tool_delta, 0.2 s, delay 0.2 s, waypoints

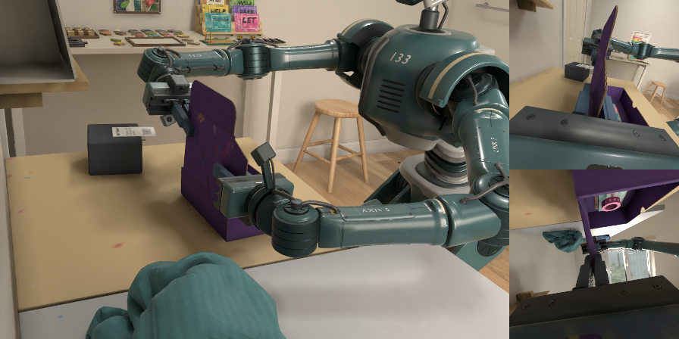R -91 327 951, 48 35 -81, 84 7 53, 6. L -22 352 821, -49 -1 87, 87 7 49, 15. Base. Camera 1275, 3 39 92, 100 -7 0

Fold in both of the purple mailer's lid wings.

R502502500501500500495 L501499478510499500525 B500500500
